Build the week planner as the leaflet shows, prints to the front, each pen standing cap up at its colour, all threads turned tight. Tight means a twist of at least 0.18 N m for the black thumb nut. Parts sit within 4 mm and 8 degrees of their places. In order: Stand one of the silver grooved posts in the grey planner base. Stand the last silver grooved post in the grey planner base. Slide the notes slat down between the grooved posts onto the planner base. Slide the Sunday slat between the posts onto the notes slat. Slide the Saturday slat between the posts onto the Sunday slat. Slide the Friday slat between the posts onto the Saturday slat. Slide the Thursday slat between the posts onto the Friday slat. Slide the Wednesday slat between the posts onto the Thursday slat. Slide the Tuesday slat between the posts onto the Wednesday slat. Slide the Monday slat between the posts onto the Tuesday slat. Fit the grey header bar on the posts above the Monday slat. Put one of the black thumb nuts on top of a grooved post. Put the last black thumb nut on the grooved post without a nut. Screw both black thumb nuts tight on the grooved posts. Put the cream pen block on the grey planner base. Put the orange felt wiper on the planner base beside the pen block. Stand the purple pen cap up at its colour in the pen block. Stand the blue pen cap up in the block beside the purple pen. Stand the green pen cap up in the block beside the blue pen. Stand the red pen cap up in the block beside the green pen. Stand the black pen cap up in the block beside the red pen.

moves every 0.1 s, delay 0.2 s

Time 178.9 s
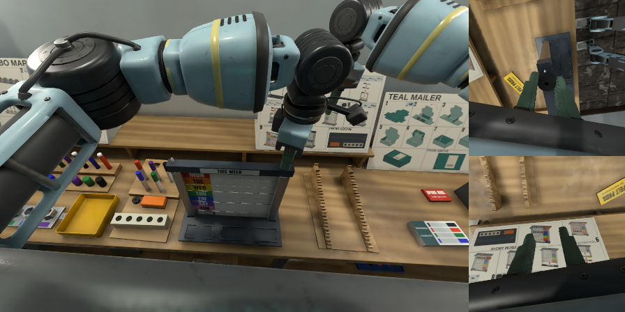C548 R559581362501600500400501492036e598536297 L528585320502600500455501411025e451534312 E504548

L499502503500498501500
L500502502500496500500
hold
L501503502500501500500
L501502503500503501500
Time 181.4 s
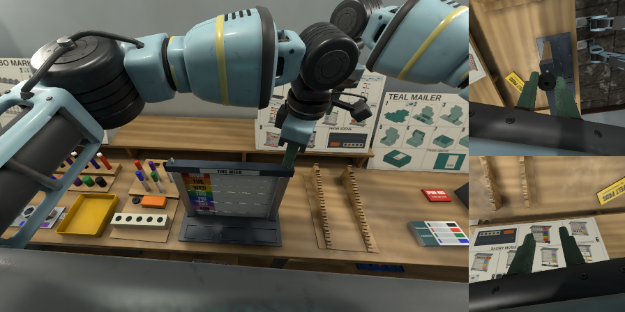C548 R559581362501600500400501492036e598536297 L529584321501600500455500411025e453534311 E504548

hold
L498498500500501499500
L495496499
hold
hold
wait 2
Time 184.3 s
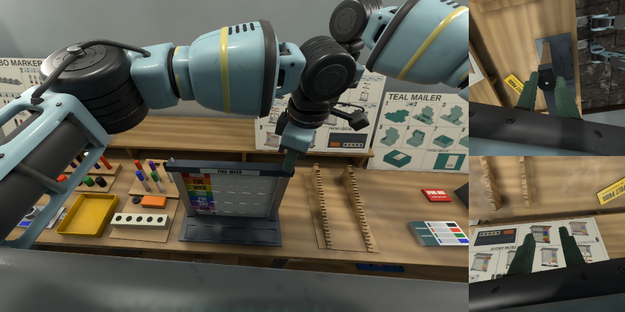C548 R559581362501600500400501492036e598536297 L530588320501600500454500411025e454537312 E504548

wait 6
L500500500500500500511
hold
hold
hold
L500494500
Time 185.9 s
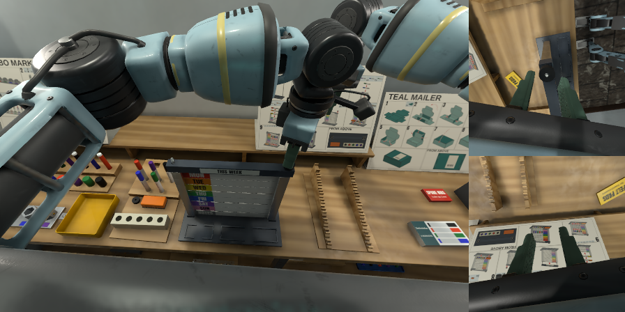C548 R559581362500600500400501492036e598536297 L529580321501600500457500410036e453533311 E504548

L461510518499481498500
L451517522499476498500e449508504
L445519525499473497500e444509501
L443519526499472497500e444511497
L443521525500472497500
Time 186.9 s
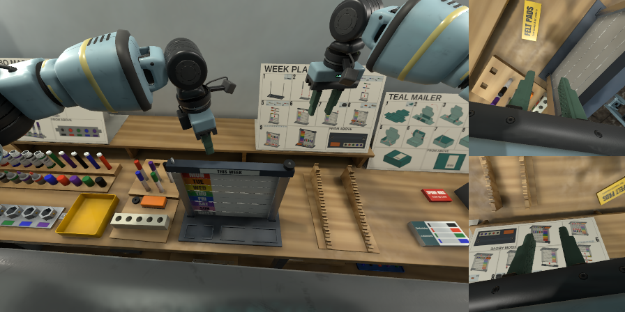C548 R559581362500600500400501492036e598536297 L474596342509599505546500411036e401543306 E504548

L439521502502471498500e454509469
L438521497502471498500e456510465
L438521493502472498500e458509461
L439522489502473499500e462508460
L442528487502474499500e467509460
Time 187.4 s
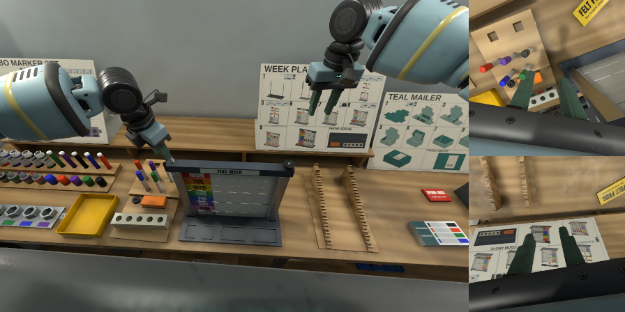C548 R559581362500600500400501492036e598536297 L440608343508599514586500448036e376548289 E504548

L448536487502476499500
L457545489502480500500
L467554491502485500500
L478556494501490500500
L488552497501495500500
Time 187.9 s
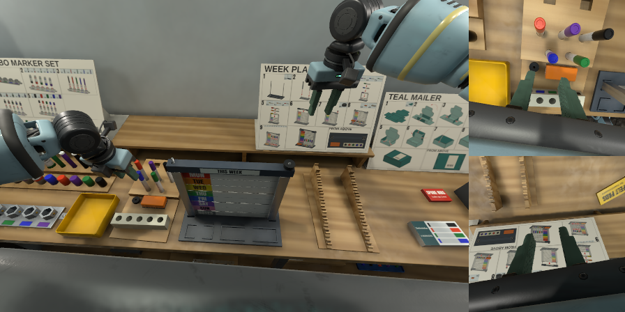C548 R559581362500600500400501492036e598536297 L414629336503598520599500487036e363555271 E504548

L496541499501498500500e505511506
L499527499
L500514500
hold
hold
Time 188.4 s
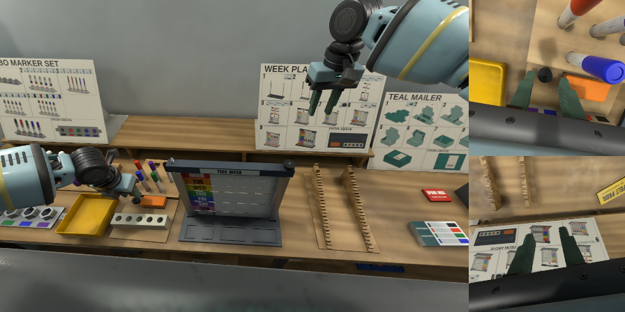C548 R559581362501600500400501492036e598536297 L411649335502598521600500492036e365561272 E504548

hold
hold
L500507501
L500515502
L500518501
L499515500
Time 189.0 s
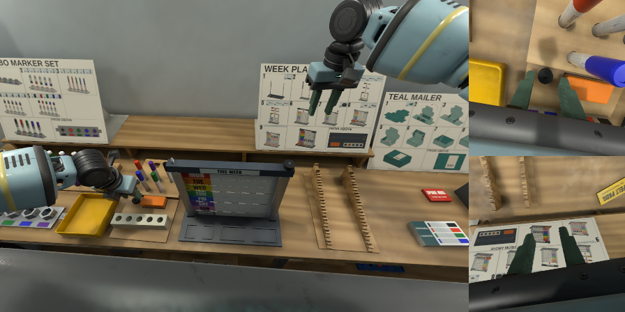C548 R559581362501600500400501492036e598536297 L411651336502598521600500492036e366562274 E504548

L500508500
hold
L500500500
L500500500500500501464
hold
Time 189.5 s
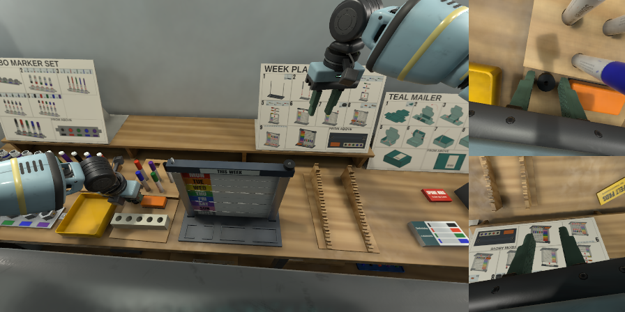C548 R559581362501600500400501492036e598536297 L411656336502598521600500492036e367564274 E504548

L500500500500500500500
hold
hold
hold
R496499494500497500500 L500489500
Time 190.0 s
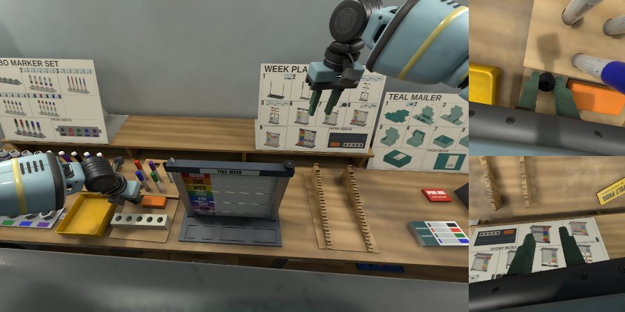C548 R559581362501600500400501492036e598536297 L411656336501598521600501492023e367564274 E504548

R490497486500493500500 L502477500500498500500
R483493474500488500500 L509465498500493500500
R476491464500484500500 L516458496499488500500
R471490457500480500500e509493494 L524452495499482500500e502486507
R468490453499478501500e506492495 L531450493499476500500e507486514
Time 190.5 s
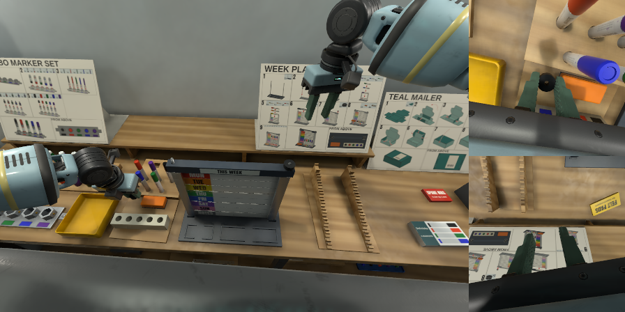C548 R551578351501600501403501475036e602535295 L415642335499598521600500502023e365560273 E504548

R467489452499478501500 L535449492499474500500e512487520
R468489453499478500500 L535448492499473500500e516487524
R472493459499481500500 L534448492499473501500e519486527
R477498467499485500500 L535448492500473501500e523484529
R484507478499490501500 L536448492500473500500e527481530
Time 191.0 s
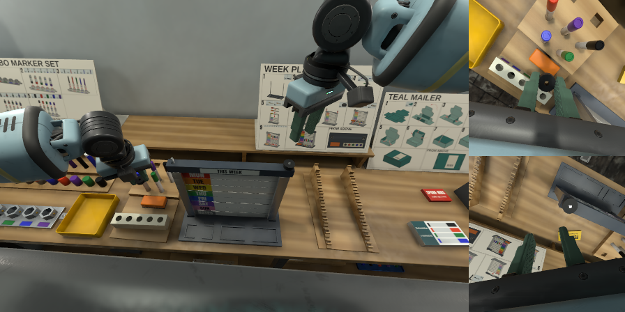C548 R535574327501600501420501440036e602531294 L432614331490598518588500548023e372552284 E504548

R491516487500494501500 L535448492499473500500e530479529
R496519494 L535449492499473500500e533476528
R499514498500499500500 L535449492500474500500e534462523
R500509500 L531455492500477500500e532451514
L526462493500480500500e528450506
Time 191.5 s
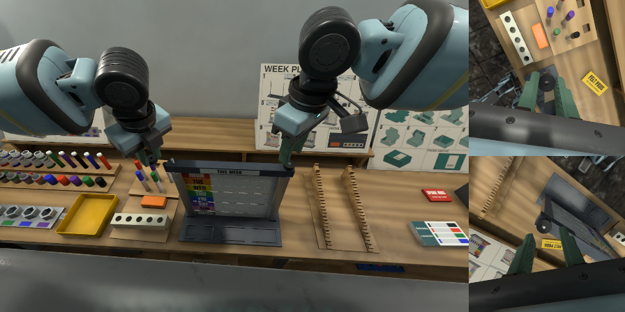C548 R530580320501600501427501432036e601534294 L452586326483598511554500584023e388538298 E504548

L519477495500484500500e522468504
L513494497500489500500
L507507499500494500500
L503514500
L501516500
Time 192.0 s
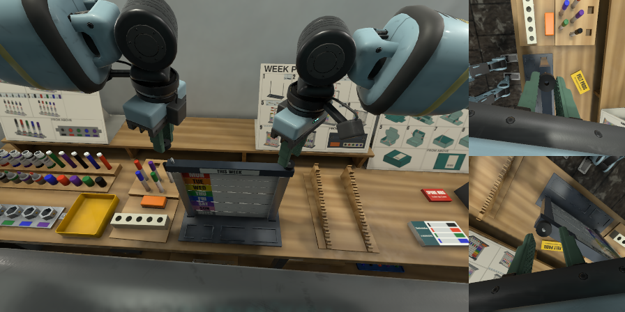C548 R530581320500600500427501432036e601534295 L461576324481598506530500595023e398524301 E504548

L500512500
L500507500
L500502500
hold
hold
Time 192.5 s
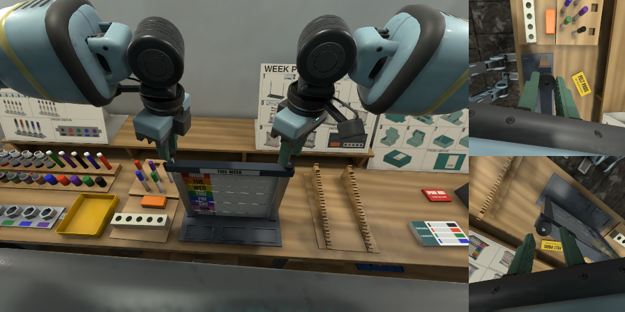C548 R530581320500600501427501432036e601534295 L462582324481598506530500595023e398527302 E504548

R501501500 L500501500
R503502500 L500503500
R504503500500500501500 L501504499500500499500
R503504501 L501504499
R501505500 L500504500
R500506500 L500505500
R500506500 L500505500
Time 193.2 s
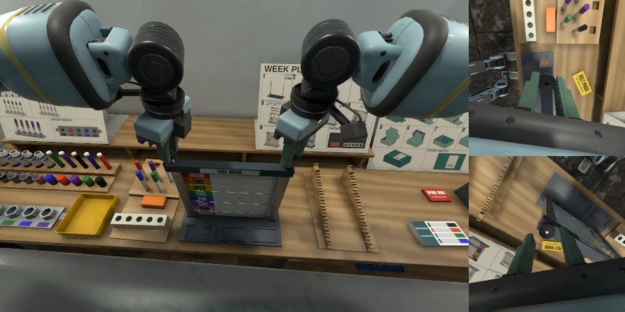C548 R531583320500600501427500432036e603536294 L462583324482598506530500595023e398528302 E504548

R500505500 L500505500
R500505500 L500504500
R500505500 L500504500
R500505500 L500505500
R500505500 L500505500
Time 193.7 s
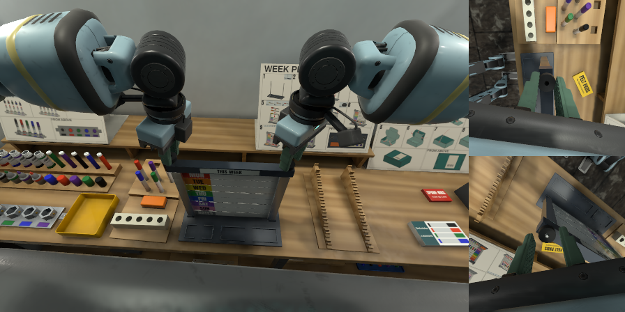C548 R531586320500600501427500432036e603537294 L462586324481598506530500595023e398530303 E504548

R500505500 L500505500
R500503500
hold
R500500500 L500500500501500500500
hold
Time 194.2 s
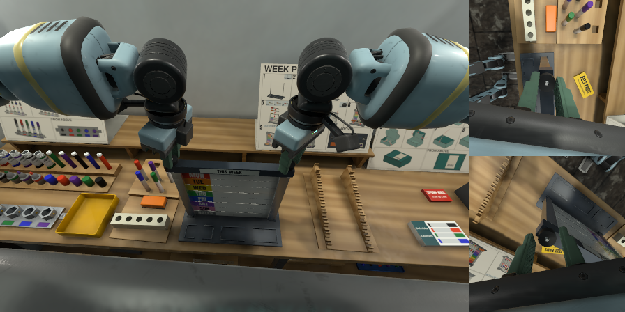C548 R531588320500600501427500432036e603539294 L462588324482598506530500595023e398531303 E504548

L500500500500500500513
hold
hold
hold
hold
L500500500499500496500
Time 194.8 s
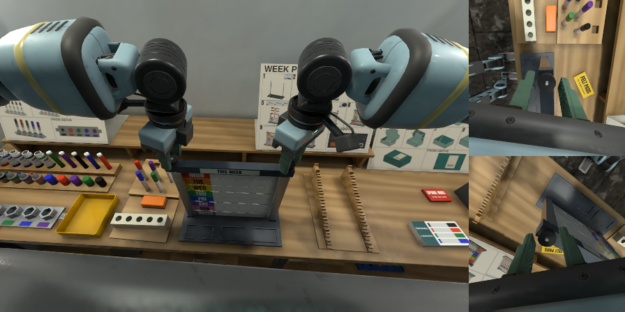C548 R531588320500600501427500432036e603539294 L462588324482598506530500595036e398531303 E504548

L500501500498500491500
L500501500496500488500
L500500500496500487500
L501500500497500491500
hold
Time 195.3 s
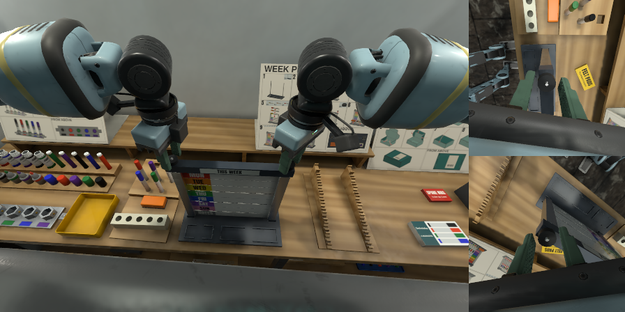C548 R531588320500600501427500432036e603539294 L462588324497600502530499595036e391534299 E504548

hold
R500500500500500500480 L500501500500500500480
hold
hold
hold
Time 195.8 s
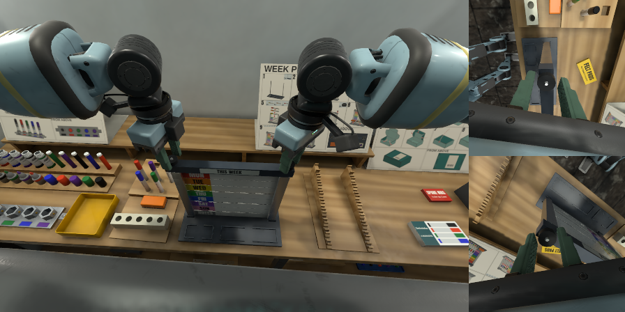C548 R531588320500600501427500432024e603539294 L462588324500600501530499595024e389535299 E504548

R500500500500501500500 L500500500500501500500
R500500500500519500492 L500500500500519500492e500498499
R500500500500541500500 L500500500500542500500
R500500500499553500500 L500500500500553500500
R500500500499556500500e499494500 L500500500500556499500e499503501
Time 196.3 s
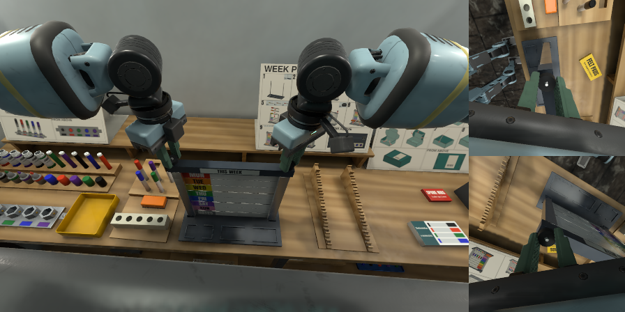C548 R531588321500600501410500456023e603538294 L462589324500600501557499582023e389535299 E504548

R500500500499557499500 L500500499500557499500
R500500500500557499500 L500500499500556500500
R500500500500556500500e500494499 L500500499499556500500
R500500500500556500500 L499500499499557499500
R500500500500557499500e499493499 L499500499499557499500e500502500
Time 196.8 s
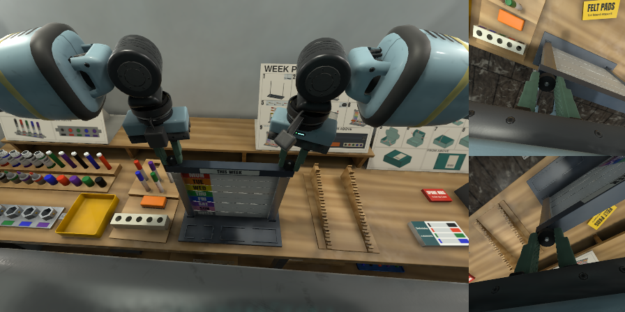C548 R531588320500600500418500557023e603535294 L462588324500600500600500490023e390538299 E504548

R500500500499558499500 L499500499499558500500
R501500500499559500500e499493499 L499500499499559500500
R501500500499559500500 L498500499499559500500
R501500500499560499500 L498500499499560500500e499502500
R500501500499560499500 L498500499499559500500
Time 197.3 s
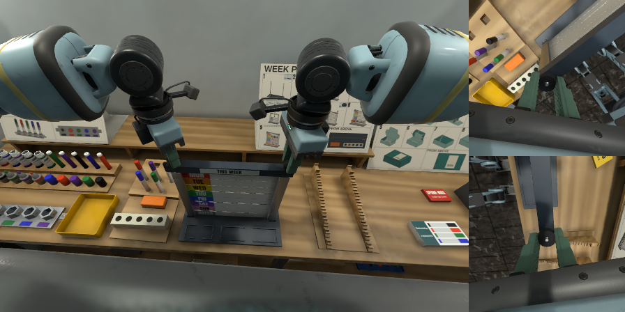C548 R531588320500600500513500599023e603532293 L462588324500600500537500407023e390540300 E504548

R500501500499559499500e499491498 L498500500499559500500
R500501500499559499500 L498500500499560500500
R500501500499559500500 L498500500499559500500
R500501500499559500500e499492499 L498500500499559500500e500502500
R500501500499560500500 L498500501500559500500
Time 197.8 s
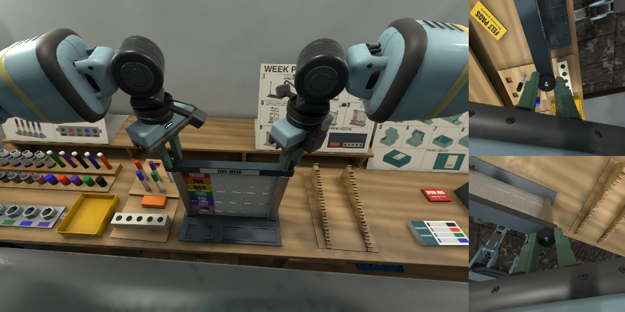C548 R531588321500600500595500531023e602528293 L462589324500600500433500426023e390542301 E504548

R500501500499560500500 L498500501500559500500
R500501500499559500500e499491498 L499500501500559500500e500502500
R500501500499559500500 L499500501500560500500
R500501500500548500500 L499500501500549500500
R500501500500525500500 L499500501500525500500
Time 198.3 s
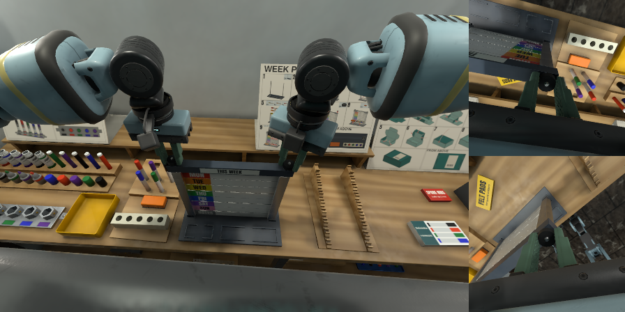C548 R531588321499600500570500428023e602523292 L462589324499600501404499528023e390543301 E504548

hold
hold
R500501500500500500513 L500500501500500500513
R500501500500501500500 L500500501500501500500
R500500500500500500500 L500500501500500500500
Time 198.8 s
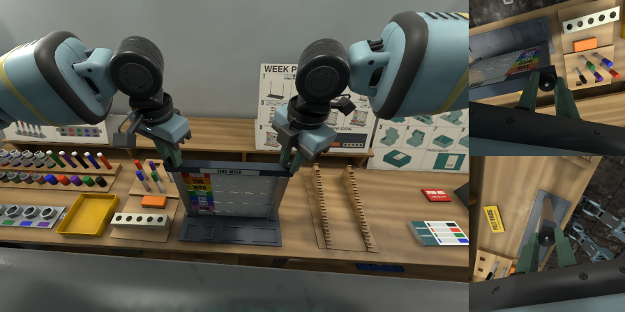C548 R531588320499600500552500414027e601523292 L462589324499600501413499549032e390544301 E504548

R500498500500481500500 L500499500500481500500e500496500
R500497500500457500500e500503501 L500497499500457500500
R500498500500446500500 L500498500500446500500
R500499500500444500500 L500499500500444500500
R500501500500443500500e501508502 L500501500500443500500e500497500
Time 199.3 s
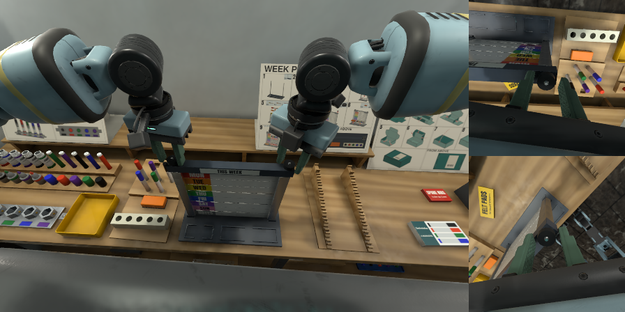C548 R531587320500600500587500451036e602524292 L462588324499600501400499500036e390542300 E504548

R500500500500443500500 L500500500500443501500
R500499500500443500500 L500500500500443501500
R500500500500443500500e501507501 L500500500500443500500e500496499
R500500500500443500500 L500500500500443500500
R500500500500444500500 L500499500500443500500
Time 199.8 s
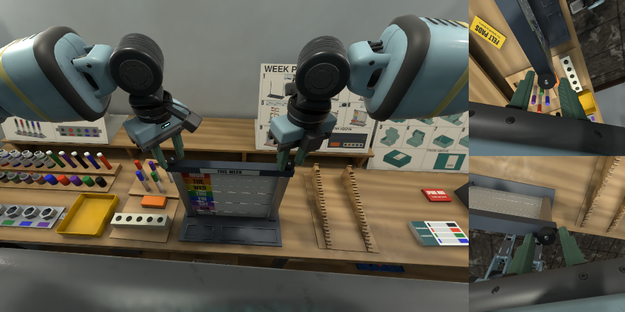C548 R531587320500600499585500553036e602529293 L462588324499600500452499412036e390541300 E504548

R500501500500444501500e501506501 L500501500500443500500e499496500
R500500500501443501500 L500500500500443500500
R500500500501443500500 L500500500500443500500
R500500500500443500500e500505501 L500500500500444500500
R500500500500443500500 L500500500500444500500
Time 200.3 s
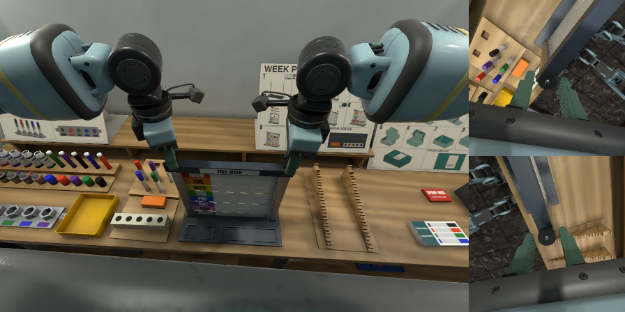C548 R531587320500600500495500600036e603533293 L462588324501600500554499416036e389539300 E504548

R500500500500443500500 L500500500500443501500e500494499
R500501500500444500500 L500500500500443501500
R500500500501444500500 L500500500500443500500
R500501500501443501500e501504500 L500502500500443500500e499496499
R500502500500443500500 L500502499500443500500
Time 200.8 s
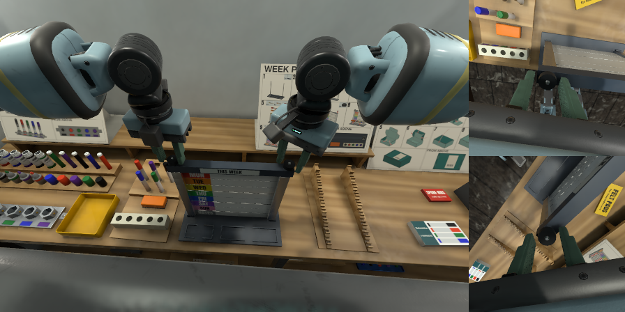C548 R531587320500600500410500543036e603536294 L462588324500600500600500507036e389537299 E504548

R500501500500443500500 L501501499500443500500
R500501500500446500480 L500500500500446500480
R500500501500465500500e501501500 L500500500500465500500e500495499
R500500500500486500500 L500500500500486500500
hold
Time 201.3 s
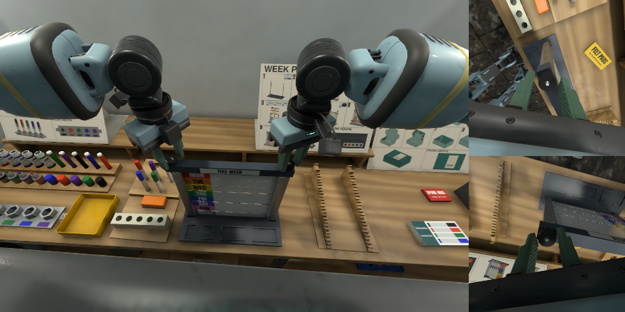C548 R531588320500600500412500453024e603538294 L462589324501600501553499585024e389535299 E504548

R500500500500503500500 L499500500500503500500
R500500500500522500492 L499500499500522500492
R500500500500544500500 L500500499500544500500
R500500500500554500500e501494499 L500500499500555500500
R500500500500556500500 L500500499500557500500e500502500
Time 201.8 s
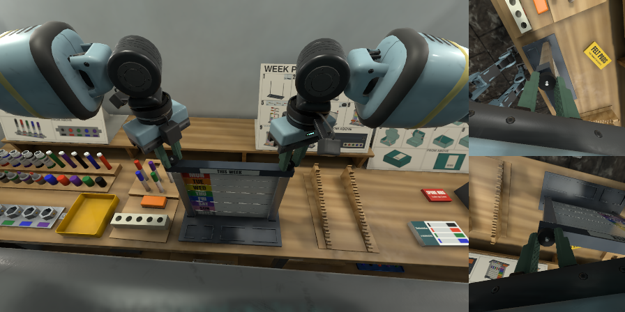C548 R531588320500600500402500481023e603538294 L462589324501600500576499565023e389536299 E504548

R500500500500556500500 L500500499500557500500
R500500500500556500500 L500500499500557500500
R500500500500557500500e500495500 L500500499499558499500
R500500500500559500500 L500500499499559499500e500503501
R500500500499559500500 L500500499500560500500
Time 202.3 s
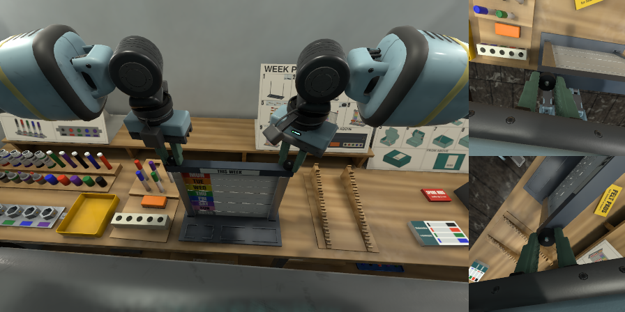C548 R531588320500600501436500577023e603535294 L462589324501600500594499465023e390538299 E504548

R500500500499559500500 L500500499499560500500
R500500500499559500500e499492499 L499500499499560500500e500503500
R500500500499559499500 L499500499499560499500
R500500500499560499500 L499500499499559499500
R500500500499560500500e500493499 L499500499499559500500e500502501
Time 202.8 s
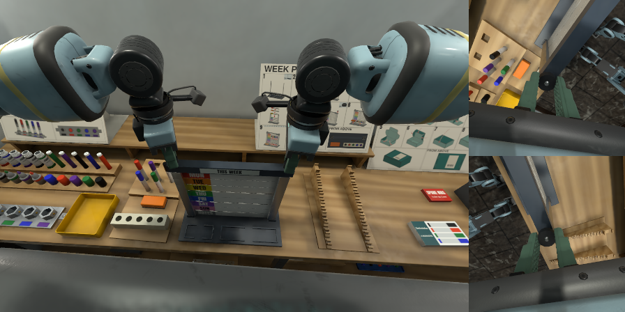C548 R531588320500600500540500591023e602531293 L462589324500600500509500400023e390540300 E504548

R500500500500559500500 L499500499499559500500
R500500500500559500500 L499500499499560500500
R500500500499559500500e499492498 L499500499499560500500e501502500
R500501500500559500500 L499500499499559500500
R500501500500560500500 L500500499500559500500
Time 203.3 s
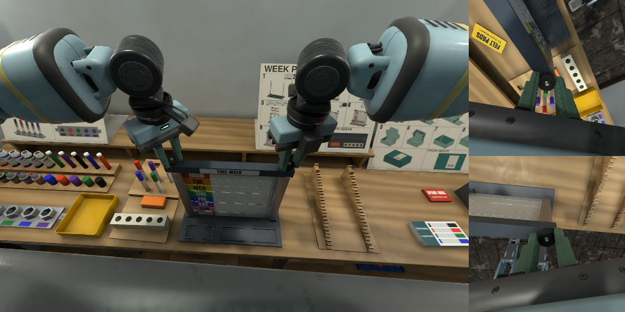C548 R531588320500600500600500504023e602527292 L462589323499600500415500448023e390541300 E504548

R500501500500560500500e499491498 L500500499499559500500e500503500
R500501500500559500500 L500500499499559500500
R500501500499559500500 L500500499499560500500
R500501500499544500500e498492499 L500500499499545500500e499501500
R500501500500520500500 L500500499500520500500
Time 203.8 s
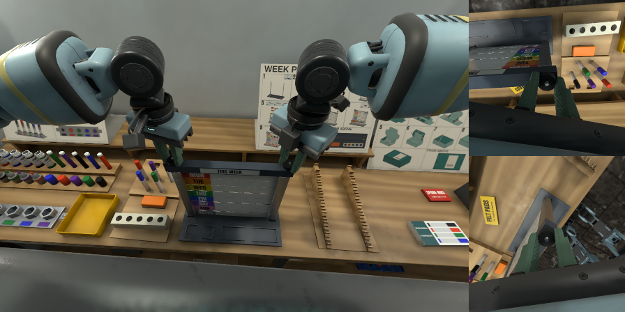C548 R531588320499600500547500412023e602523292 L462589324499600501416499554023e390544301 E504548

hold
L500500499499500500500
hold
R501501500500499499513 L500500499500499500513
R501501500500501499500 L500500499500501500500
R500500500500502500500 L500500500499502500500
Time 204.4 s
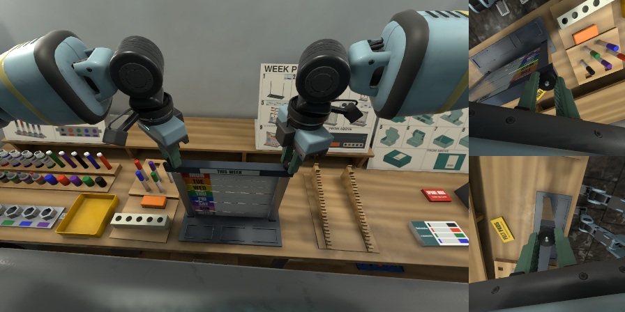C548 R531588320499600500530500405025e601522291 L462589324499600501427499568023e390543300 E504548

R499498500500487500500 L500499500499487500500
R500497500500462500500 L500498500500462500500
R500498500500446501500 L500498500500446500500
R500499500500441500500e502508501 L500499500500441500500e500494499
R500500500500441500500 L500500500500440501500
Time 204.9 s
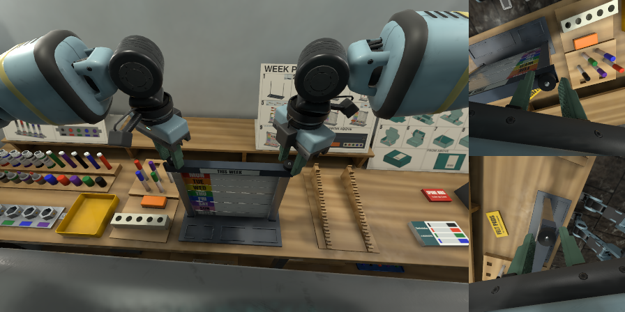C548 R531587320500600500561500421036e602524292 L462588323499600500408499538036e390543300 E504548

R500500500500441500500 L500499500500441501500
R500502500500440500500e501508502 L500501500500441501500
R500500500500440500500 L500500500500441500500
R500499500500441500500 L500500500500440500500e499495499
R500500500500441500500 L500500500500441501500
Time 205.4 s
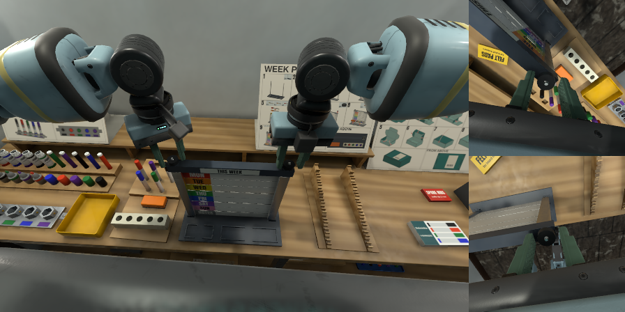C548 R531588320500600500598500521036e602529293 L462588324499600499425499434036e390541300 E504548

R500500500500441500500e501505501 L500500500500441501500
R500500500500441501500 L500500500500441500500
R500500500500441500500 L500500500501440500500
R500501500501440500500e500505501 L500500500500440501500e499494499
R500500500501440500500 L500500500500441501500
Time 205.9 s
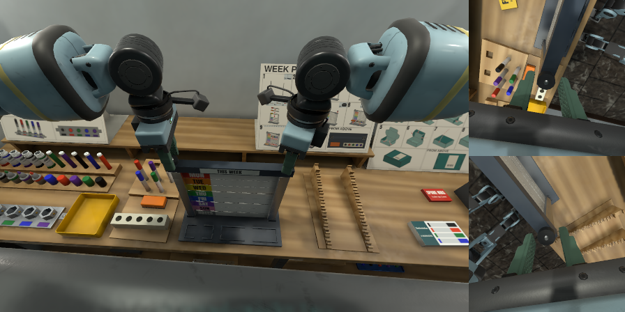C548 R531587320500600500525500597036e603533294 L462588323500600499526499404036e390539300 E504548

R500500500500441500500 L500500500500441500500
R500500500500442500500e500506501 L500500500500441500500
R499500500500443501500 L499500501500443500500
R500500500500443501500 L500501501500443500500e500494499
R501503500500442500500e501505501 L501503500500442500500
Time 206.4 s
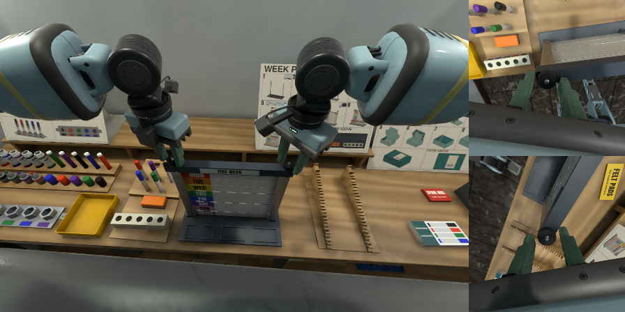C548 R531587320500600500424500565036e603536294 L462588323501600500598499481036e389537299 E504548

R500502500501441500500 L501502500500442501500
R499501500501442500500 L500501500500442500500
R500500500500454500480e500503500 L500500501500454500480
R500501500500477500500 L499500500500476500500
L500500500
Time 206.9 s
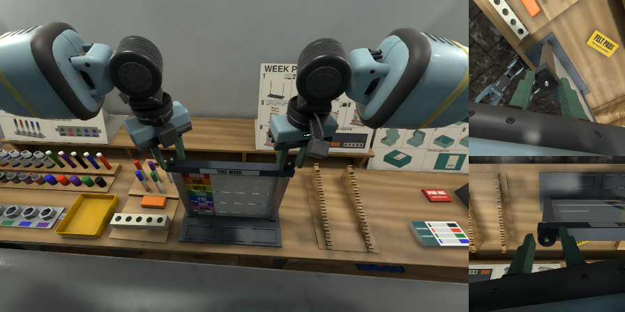C548 R531588320500600501407500464036e603538294 L462589323501600500564499577036e389535299 E504548

hold
R500500500500511500500 L500500500500512500500
R500500500500534500491 L500500500500535500491e500500500
R500500500500552500500 L500500500500552500500
R500500500500558500500e500494499 L500500500500558500500
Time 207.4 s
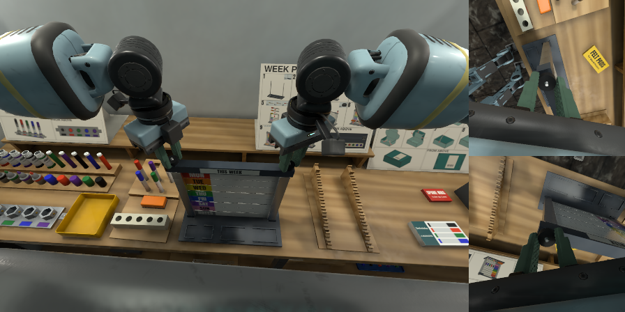C548 R531588320500600500406500466024e603538294 L462589324500600500565499576024e390535299 E504548

R500500500499559500500 L500500500500559499500
R500500500499559500500 L500500500500559499500e500503500
R500500500500559500500 L500500500500559500500
R501500500500559499500e499492499 L500500500500559500500
R501500500499559499500 L500500500500559500500
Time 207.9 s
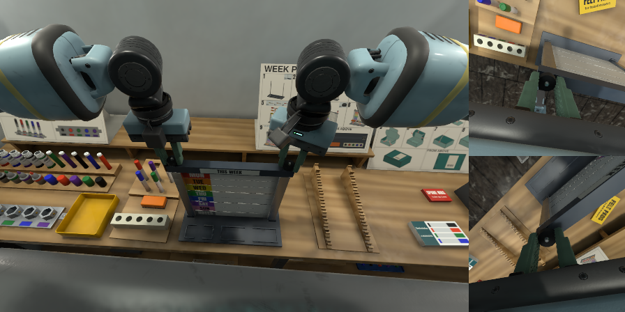C548 R531588320500600500426500568024e603536294 L462589324501600500597499477024e390537299 E504548

R500500500499559500500 L500500500500559500500e500502501
R500500500500559500500e499493499 L500500500499559500500
R500500500500559500500 L500500500499559499500
R500501500500559500500 L500500500500559499500
R500501500499558500500e499492499 L499500500500558499500
